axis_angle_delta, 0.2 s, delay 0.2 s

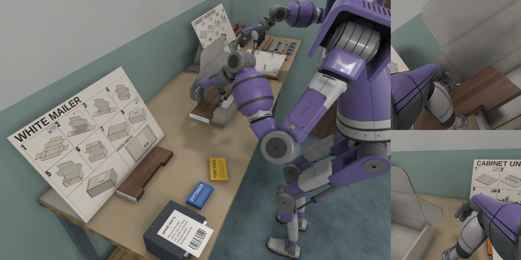R 448 -243 971, 0 57 -82, 100 -1 0, 73, tips 15 3 124, 21 91 125, 4 91 125, -13 91 122. L 448 156 921, 3 -7 -100, -100 4 -4, 58, tips 14 -10 125, 20 -83 125, 4 -84 125, -12 -84 122. Base. Camera 139 931 1455, 34 -70 -63, -90 -43 -1

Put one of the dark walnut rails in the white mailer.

right position: 0.0 0.0 0.0; rotation: 0.94 -0.33 -0.07 0.1; gripper: 7.3; thumb: 0.0 0.0 0.0; index: 0.0 0.0 0.0; ring: 0.0 0.0 0.0
left position: -0.3 -9.4 -0.2; rotation: -0.73 0.62 -0.30 0.7; gripper: 4.3; thumb: 0.0 -2.8 -0.5; index: 0.0 1.6 -0.2; middle: 0.0 0.9 -0.2; ring: 0.0 0.3 0.0
